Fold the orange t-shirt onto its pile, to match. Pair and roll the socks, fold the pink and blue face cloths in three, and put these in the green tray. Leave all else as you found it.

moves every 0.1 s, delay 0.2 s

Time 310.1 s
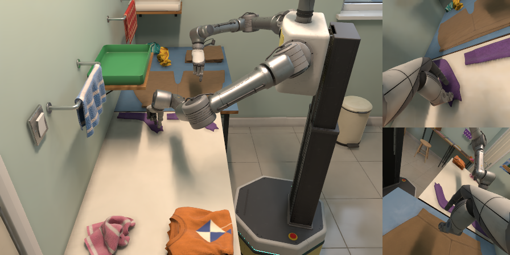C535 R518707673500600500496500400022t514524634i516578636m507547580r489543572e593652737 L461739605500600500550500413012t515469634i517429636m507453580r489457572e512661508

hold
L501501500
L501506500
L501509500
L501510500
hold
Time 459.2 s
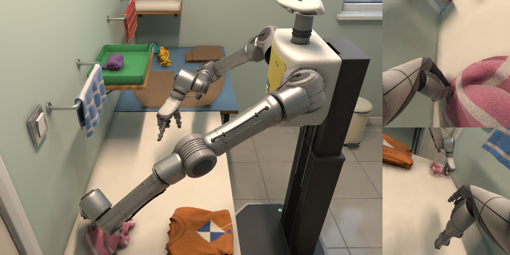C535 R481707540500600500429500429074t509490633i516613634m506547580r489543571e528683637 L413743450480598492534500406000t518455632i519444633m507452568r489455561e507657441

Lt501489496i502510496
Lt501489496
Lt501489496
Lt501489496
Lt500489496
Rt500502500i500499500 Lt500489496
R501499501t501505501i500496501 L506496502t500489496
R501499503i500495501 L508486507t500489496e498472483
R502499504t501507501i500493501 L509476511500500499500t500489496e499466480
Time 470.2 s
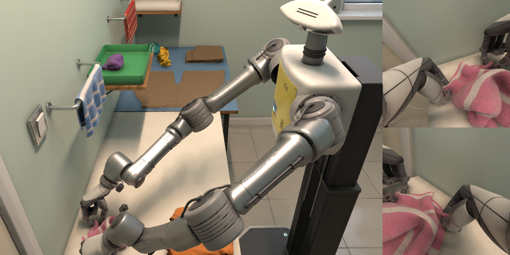C535 R416743452505597475403499477004t516537633i517566634m507547574r489544567e510671519 L426743417495597525598500519004t517462633i517432635m507453575r489456567e515644371

Rt499493502i499503501r500500501 Lt498507502i499500501m500500502
Rt500502500i500499500m500502502 Lt499499500i500504499
Rt501510498i501492498m500502499r500500498 L502502501t501491498i502511497m500500498r500500497
Rt501516496i502485496m500500497r500500497 Lt501485496i502516495m500500496
R502502502t501515496m500500496r500500497 Lt501486496i502513496r500500497
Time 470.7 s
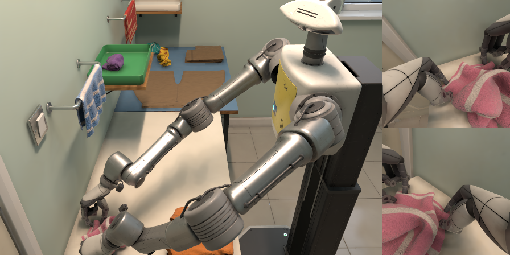C535 R417743452506597475403500477010t516532634i517570635m507546579r489544571e509672519 L426742417495597525598500519009t516467634i516429636m507453579r489456571e515644371

Rt500510497i501491497m500500497r500500497 Lt500490497m500500497r500500497
R503501502t500509497i501492497m500500497r500500497 Lt500490497m500500497r500500497
Rt500509497m500500497r500500497 Lt500490497i501509497m500500497r500500497
R503502502t500508498i501492498m500500497r500501497 Lt500490497m500500497r500499497
Rt500507498i501493498m500500497r500501497 Lt500490497m500500497r500499497
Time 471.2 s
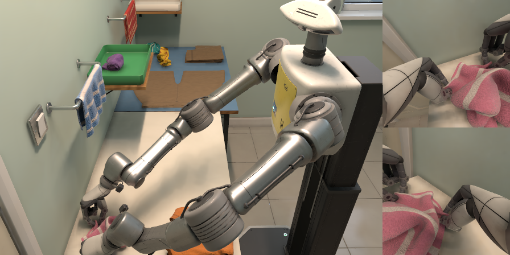C535 R416743451506597475403500477000t517542632i517562633m507547574r489544567e510672519 L426743417495597525598500519000t517459632i518437633m507453574r489456566e515644371

Rt500505499i501495499m500500497r500501497 L500502501t500491497m500500497r500499497
Rt499503500i500497500m500500497r500501497 L500502501t500493498i501508498m500500497
R503503502t500508498i501492498m500501498 Lt500490497i501510497m500499498r500499498
Rt501511497i502489497r500501499 Lt501490497i502511497m500499498
R504503502t501512496i502489496m499502499r500501499 Lt501489496i502511496m500499499r499498499
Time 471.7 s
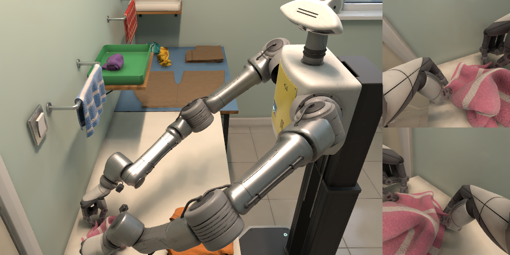C535 R416743451505597475403500477000t517542632i517562634m507547570r489545562e510671518 L426743417495597525598500519000t517459632i517437634m507453569r489455562e515644371

Rt501512496i502488496 Lt501489496
Rt501512496 Lt501488496i502511496
Rt501512496 Lt501488496
Rt501512496 Lt501488496
Rt501512496 Lt501488496
Rt501512496 Lt501488496
Rt501512496 Lt501488496
Rt501512496 Lt501488496
R503503502t501512496 Lt501488496
Rt501512496 Lt501488496
Rt501512496 Lt501488496i502512496
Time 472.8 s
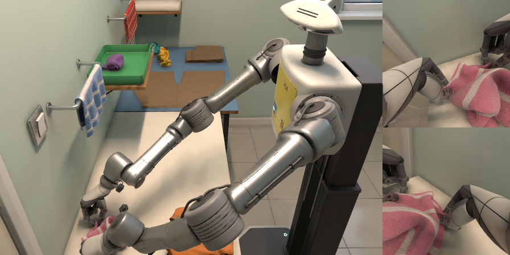C535 R416743451505597475403499477000t517542633i518562634m507549568r489546560e510671518 L426743417495597525598500519000t517459632i518438634m507452568r488453560e515644371

Rt501512496 Lt501488496
Rt501512496 Lt501488496
Rt501512496 Lt500488496
Rt501512496 Lt500488496
Rt501512496 Lt500488496
R504495504501501500500t501513496 L501495501499501500500t500488496
R507483508503503500500t501513496e491502529 L502483501497503499500t500488496
R511474512504504501500t501513495i502487495e489501539 L504474503496504499500t500488496
R515472515503504502500t501513495i502486495 L506470504496503500500t501488496
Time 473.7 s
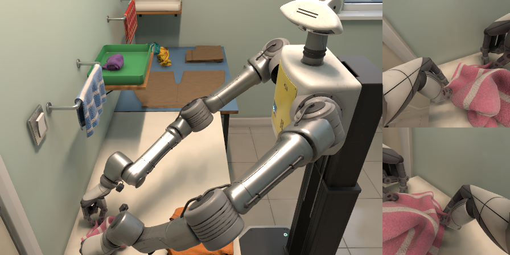C535 R417742452505597476402500478000t517543633i517562634m507549568r489546560e509672520 L426742417495597524598500518000t517458633i518437634m507452568r488453560e515643371

R518474516502504502500t501513495 L509473504497503501500t501488496
R517476516502503502500t501513495 L509475503497502501500t501488496i502513496
R516476516503503501500t501513495 L508476504497502501500t501488495
R515477516503504501500t501513495 L508476504497503501500t501487496
R516476516503504502500t501513495 L508475505497503501500t501487496i501514495
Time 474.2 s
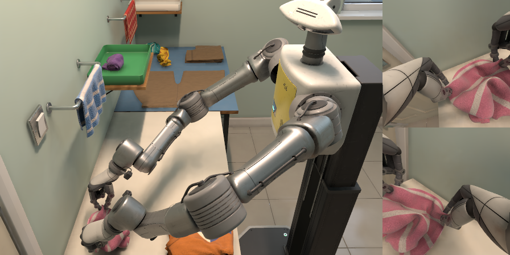C535 R424729459500598481401497485000t517543633i517562634m507549568r489546560e506675541 L429728418495598518599502513000t517458633i518437635m507452568r488453560e516630368

R516476517503503502500t501513495e498497520 L508475505496502502500t501487496e500479500
R516476518503503502500t501513495e497496519 L509475508497502502500t501486495i501515494
R514475519503503502500t501513495e498496518 L510475510497502502500t501486495
R514474519502503503500t501513495e499497518 L511476513497503502500t501486495
R513473519502503503500t501513495e499495518 L511476514497503503500t501486495
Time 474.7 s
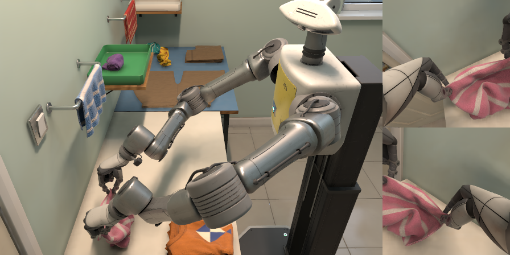C535 R431717468495599486401494492000t517543633i517562634m507549568r489546560e506675553 L433715421493599513599506509000t517458633i517437635m507452568r488453560e517620366

R513474520502503503500t501513495 L511476514498502503500t501486495
R513474520503502503500t501513495 L510475515498502503500t501486495
R513474520503502503500t501513495 L510475515497502503500t501486495
R513474520503503503500t501513495 L511475514497502503500t501486495
R514474520502503503500t501513495 L511476514498502503500t501486495
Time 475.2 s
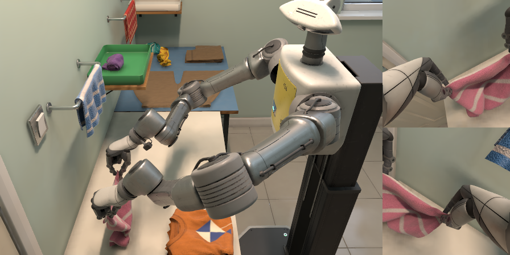C535 R437704478488599490401488496000t517543633i517562634m507549568r489546560e506674563 L438703428488599509599512504000t517458633i517437635m507452568r488453560e519612365

R513474520502503503500t501513495e498491515 L511476514498502503500t501486495e499486504
R512475520503502503500t501513496 L510477514497502503500t501486495
R511476519503501503500t501513496 L510477515497500503500t501487495
R509477518503501504500t501513496 L509477515497499504500t501487495
R509478518503501504500t501513495i503485495 L509477514498499504500t501487495
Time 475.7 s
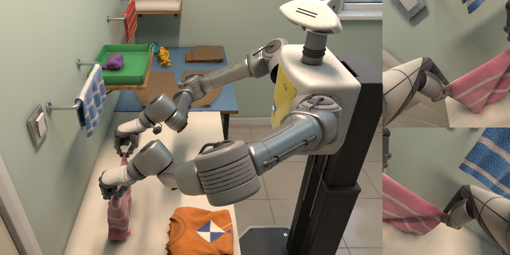C535 R443691488482598495402482500000t517543633i517562635m507549568r489546560e506670571 L443691435482598505598518500000t517457633i517437635m507452568r488453560e520605365

R509478518503501504500t501513495 L509478514498500504500t501487495
R509477518503501504500t501513495 L509478514497500504500t501487495e495488510
R507482515t501513495i502484494 L507483511498499503500t501487495
R504491509t501513495 L504491506t501487495
Rt501513495 Lt501487495
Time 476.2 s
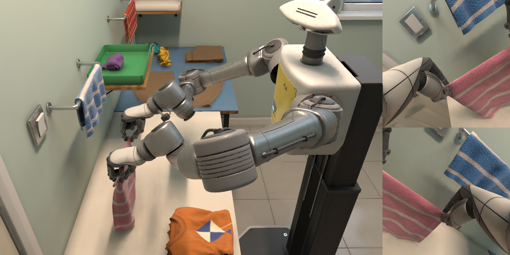C535 R448680496474597499403474500000t517544633i518563635m507549568r489546560e506667578 L447679442475597501597525500000t517457633i517437635m507452568r488453560e519599368

R500499501t501513495 L500500498499500500500t501487495
Rt501513495 Lt501487495
Rt501513495 Lt501487495
Rt501513495 Lt501487495
Rt501513495 Lt501487495
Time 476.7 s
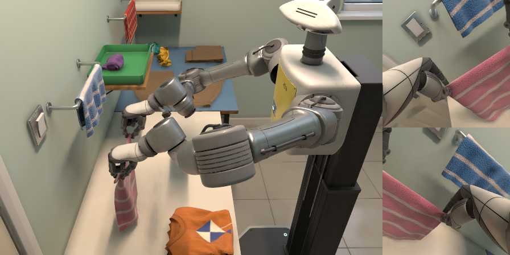C535 R448678497475597500403475500000t517544633i518563635m507549568r489546560e506666579 L447678443474597500597526500000t517457633i517437635m507452568r488453560e519598369

Rt501513495 Lt501487495
Rt501513495 Lt501487495
Rt501513495 Lt501487495
Rt501513495 Lt501487495
Rt501513495 Lt501487495
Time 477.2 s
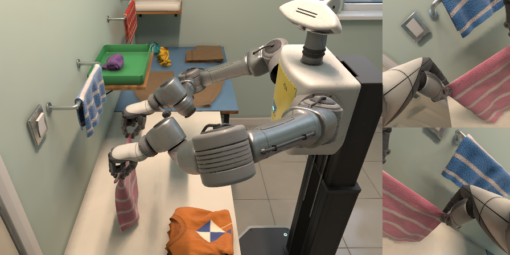C535 R448678497475597500403475500000t517544633i518563635m507549568r489546560e506666579 L447678443474597500597526500000t517457633i517437635m507452568r488453560e519598369

Rt501513495 Lt501487495
Rt501513495 Lt501487495
Rt501513495 Lt501487495
Rt501513495 Lt501487495
Rt501513495 Lt501487495
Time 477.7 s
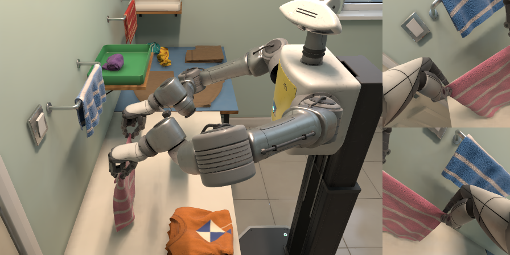C535 R448678497475597500403475500000t517544633i518563635m507549568r489546560e506666579 L447678443474597500597526500000t517457633i517437635m507452568r488453560e519598369

Rt501513495 Lt501487495
Rt501513495 Lt501487495
Rt501513495 Lt501487495
Rt501513495 Lt501487495
Rt501513495 Lt501487495
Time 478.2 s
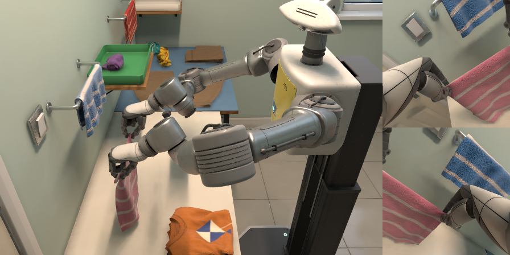C535 R448678497475597500403475500000t517544633i518563635m507549568r489546560e506666579 L447678443474597500597526500000t517457633i517437635m507452568r488453560e519598369

Rt501513495 Lt501487495
Rt501513495 Lt501487495
Rt501513495 Lt501487495
Rt501513495 Lt501487495
Rt501513495 Lt501487495
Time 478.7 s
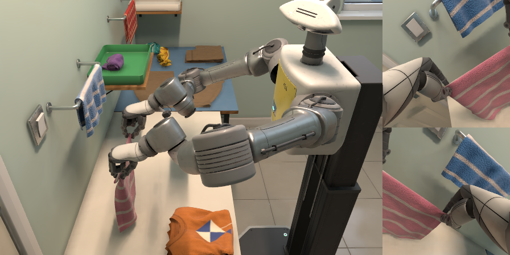C535 R448678497475597500403475500000t517544633i518563635m507549568r489546560e506666579 L447678443474597500597526500000t517457633i517437635m507452568r488453560e519598369

Rt501513495 Lt501487495
Rt501513495 Lt501487495
Rt501513495 Lt501487495
Rt501513495 Lt501487495
Rt501513495 Lt501487495
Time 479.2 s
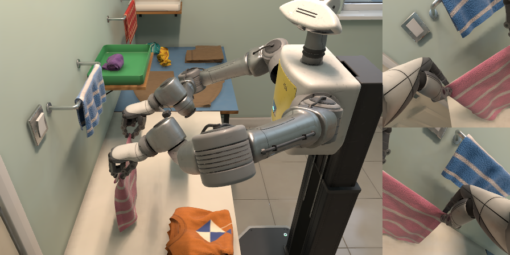C535 R448678497475597500403475500000t517544633i518563635m507549568r489546560e506666579 L447678443474597500597526500000t517457633i517437635m507452568r488453560e519598369

Rt501513495 Lt501487495
Rt501513495 Lt501487495
Rt501513495 Lt501487495
Rt501513495 Lt501487495
Rt501513495 Lt501487495
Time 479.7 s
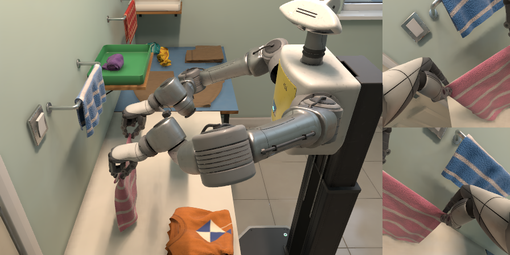C535 R448678497475597500403475500000t517544633i518563635m507549568r489546560e506666579 L447678443474597500597526500000t517457633i517437635m507452568r488453560e519598369

Rt501513495 Lt501487495
Rt501513495 Lt501487495
Rt501513495 Lt501487495
Rt501513495 Lt501487495
Rt501513495 Lt501487495
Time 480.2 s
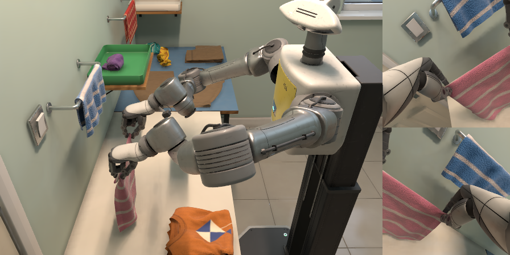C535 R448678497475597500403475500000t517544633i518563635m507549568r489546560e506666579 L447678443474597500597526500000t517457633i517437635m507452568r488453560e519598369

Rt501513495 Lt501487495
Rt501513495 Lt501487495
Rt501513495 Lt501487495
Rt501513495 Lt501487495
Rt501513495 Lt501487495
